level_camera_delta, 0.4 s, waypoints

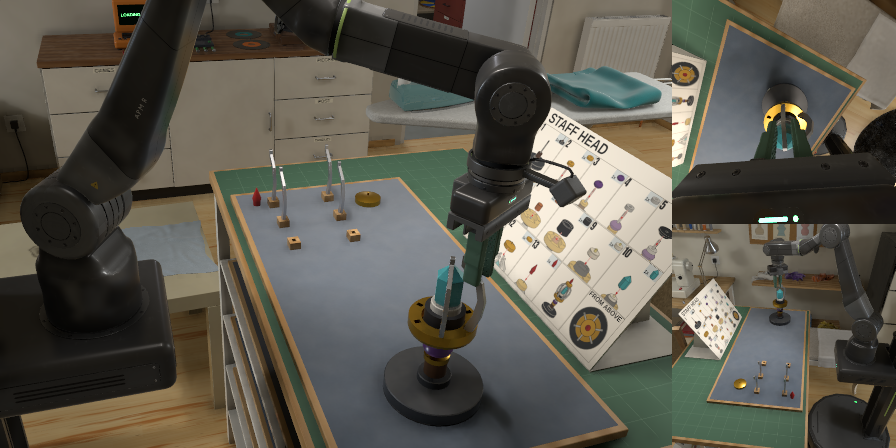R 194 440 666, 0 100 0, -66 0 -75, 18. Base. Camera 1539, 2 50 87, 100 -4 0

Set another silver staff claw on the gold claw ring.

R491437529500503500512 B500500500
